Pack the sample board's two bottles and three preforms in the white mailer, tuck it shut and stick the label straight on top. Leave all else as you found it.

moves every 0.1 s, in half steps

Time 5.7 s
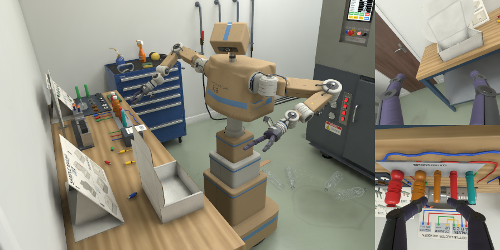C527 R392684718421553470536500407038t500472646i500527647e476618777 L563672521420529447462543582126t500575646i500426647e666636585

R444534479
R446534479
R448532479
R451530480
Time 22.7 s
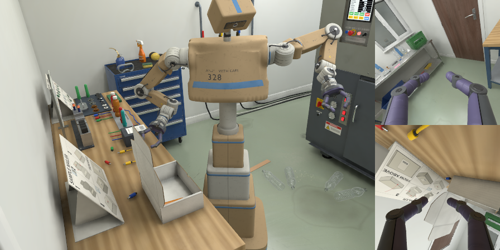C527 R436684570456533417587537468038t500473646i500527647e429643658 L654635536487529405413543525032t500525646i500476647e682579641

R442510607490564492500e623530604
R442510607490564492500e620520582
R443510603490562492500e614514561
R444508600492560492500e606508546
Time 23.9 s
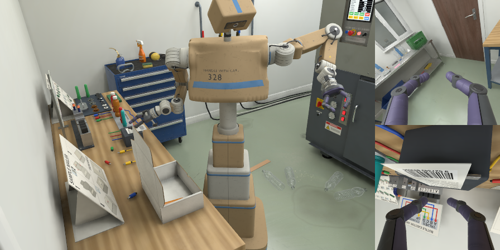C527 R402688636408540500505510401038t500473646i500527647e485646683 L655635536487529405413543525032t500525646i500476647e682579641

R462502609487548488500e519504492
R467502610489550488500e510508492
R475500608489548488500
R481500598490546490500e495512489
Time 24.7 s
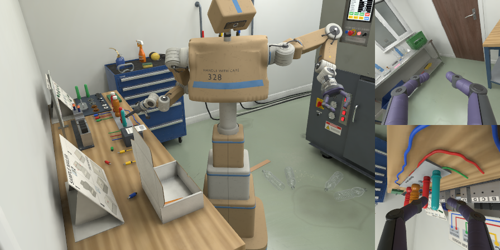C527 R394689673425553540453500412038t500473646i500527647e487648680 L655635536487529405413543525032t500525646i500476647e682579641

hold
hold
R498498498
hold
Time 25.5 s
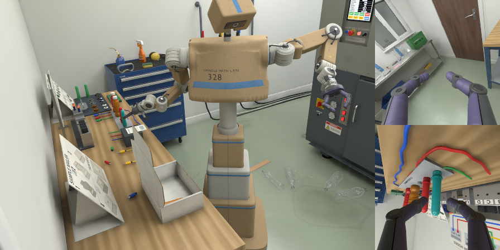C527 R389693676426553541452501412038t500473646i500527647e483647682 L655635536487529405413543525032t500525646i500476647e682579641

R456530524
R464524520t500502500i500498500
R472518514t500505500i500495500
R477512509i500495500
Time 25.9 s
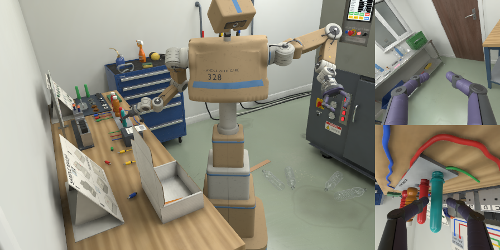C527 R382698680426553541452500412032t500476646i500524647e478646684 L655635536487529405413543525032t500525646i500476647e682579641

R487508505t500505500i500495500
Rt500505500i500495500
Rt500505500i500495500
Rt500505500i500495500
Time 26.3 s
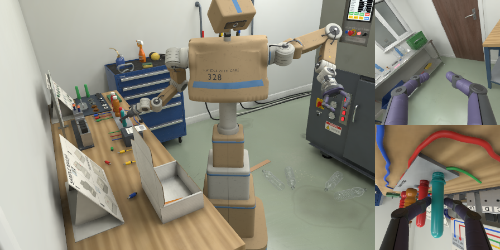C527 R381699681426553541452500412022t500481646i500519647e477645684 L655635536487529405413543525032t500525646i500476647e682579641

Rt500499500i500498500
Rt500503499i500495498
Rt500506497i500490496
R497500495t500510496i500487495
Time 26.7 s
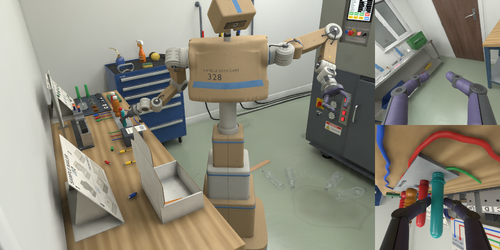C527 R381699681426553541452500412019t500482646i500517646e477645684 L655635536487529405413543525032t500525646i500476647e682579641

R496500493
hold
hold
hold
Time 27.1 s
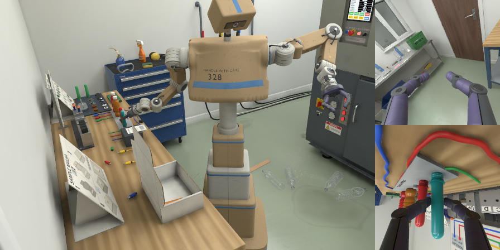C527 R381699680426553541452501412018t500482645i500517646e477646684 L655635536487529405413543525032t500525646i500476647e682579641

R497488497
R496474493500498500500
R494460483503492495500t500506498i500491497
R492454465506486490500t500503500i500495499
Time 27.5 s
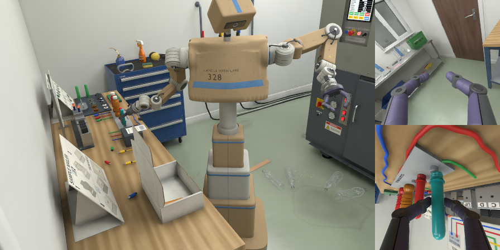C527 R380693677426554539455503411016t500483645i500516646e476644685 L655635536487529405413543525032t500525646i500476647e682579641

R488454435511474485500t500502500i500497499
R483458412516464478500e464494504
R482464398519456475500t500503499e460502494
R484464389521452475500
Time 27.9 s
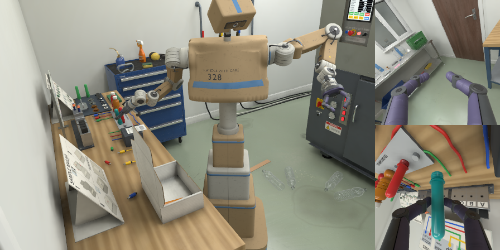C527 R377686662426561528477516404018t500483646i500517646e470643686 L655635536487529405413543525032t500525646i500476647e682579641

R487468384523450476500t500504499i500495499
R492472381526450478500
R500480379526450478500t500505498i500493498
R509486381526452478500t500506498i500492497
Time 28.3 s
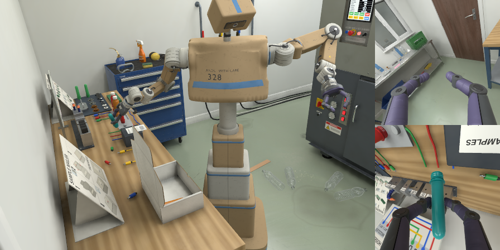C527 R376680635430570512519536409017t500483646i500517646e456643682 L654635536487529405413543525032t500525646i500476647e682579641

R520494385524454480500t500504499i500493498
R530500383524454480500t500503499i500494498
R539506387523456483500t500504499i500493498
R547510387522456487500t500506498i500492497
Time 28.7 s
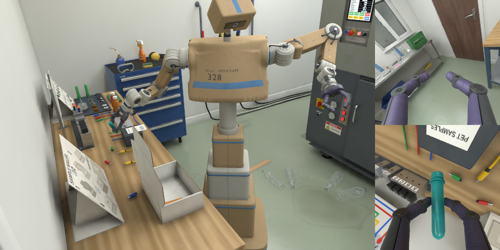C527 R383681612436577504551547427017t500483646i500516646e446647672 L654635536487529405413543525032t500525646i500476647e682579641

R553512394520454489500i500491497
R559514395517452492500t500507497i500490496
R564514398515452495500t500508497i500488496
R568510401514452497500
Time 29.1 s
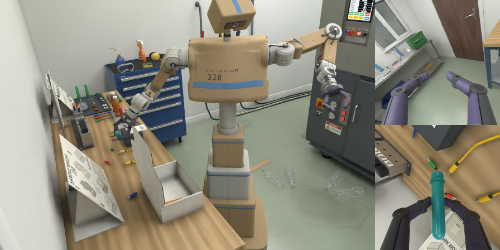C527 R395684590439579494572553455016t500484645i500516646e437648661 L654635536487529405413543525032t500525646i500476647e682579641

R573508404512450497500
R576506406510450500500
R578504409511448502500
R581502413509446504500
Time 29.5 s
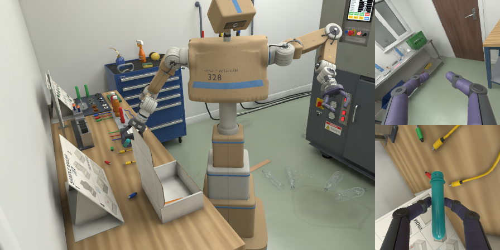C527 R410685571442579480581557489016t500484646i500516646e433650649 L654635536487529405413543525032t500525646i500476647e682579641

R585498414509444504500
R586494416510446506500
R586492418510444510500
R588490417511442512500
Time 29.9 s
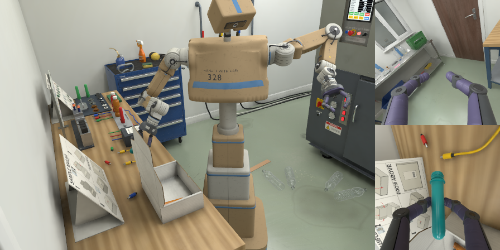C527 R428683553446577465574563525016t500484646i500516646e432652636 L654635535487529405413543525032t500525646i500476647e682579641

R589490419511442514500
R589488419512442516500
R584488418513442520500
R581490413515442523500
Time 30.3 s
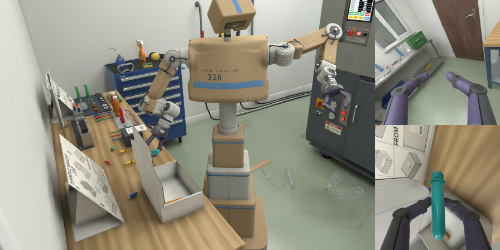C527 R443682538452574453552567553016t500484646i500516646e436653620 L654635535487529405413543525032t500525646i500476647e682579641

R578494409518440527500
R572500408521440528500
R570508407521440528500
R563514406522442526500
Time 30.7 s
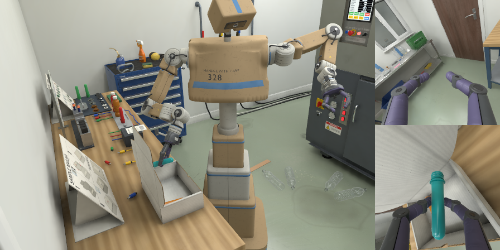C527 R460682516459572444504563578016t500484646i500516646e443650601 L655635535487529405413543525032t500525646i500476647e682579641

R561518405524440525500
R558520409524442523500
R547518426518452518500
R534512448513464512500
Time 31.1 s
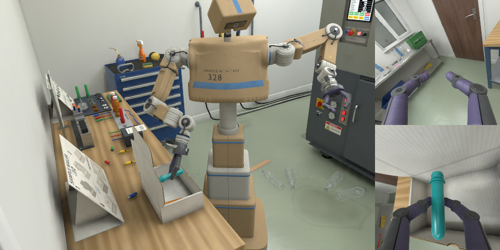C527 R471686498467575442466548581016t500484646i500516646e450642584 L655635535487529405413543525032t500525646i500476647e682579641

R517506474507480505500
hold
Rt500507498i500490497
Rt500504499i500494499
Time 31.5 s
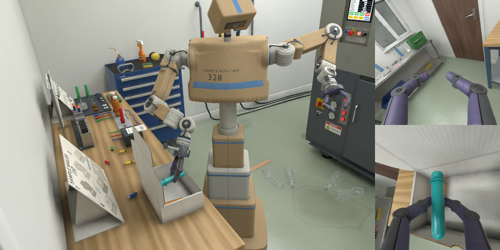C527 R473687496470576442460545580016t500484646i500516646e451639581 L655635535487529405413543525032t500525646i500476647e682579641

Rt500503499i500496499
hold
R499498504i500494498
R499496506
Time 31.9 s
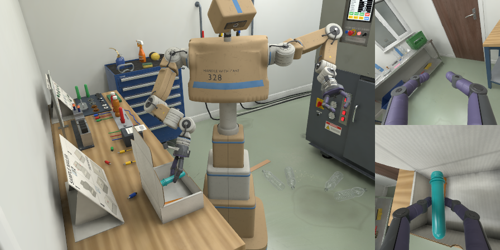C527 R473687496470576442460546580017t500484646i500517647e451639582 L655635535487529405413543525032t500525646i500476647e682579641

R499496506
hold
hold
R491516498
R485538495
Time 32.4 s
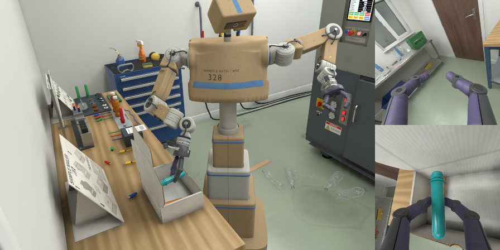C527 R473688496470576442460546580017t500483646i500517647e451639582 L655635535487529405413543525032t500525646i500476647e682579641

R478554495
R483560496t500504499i500493498e500500500
R487560499t500505498i500492497
R494556501t500506498i500491497
